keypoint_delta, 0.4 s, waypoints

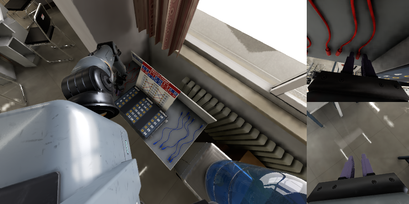R -431 925 -144, -51 86 -9, -29 -7 96, 24. L -361 926 453, -35 83 -43, 78 0 -63, 24. Base. Head 74 69. Camera 1745, 0 93 36, 100 0 0

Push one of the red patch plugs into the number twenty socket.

R500500500 L500504500 B500500500
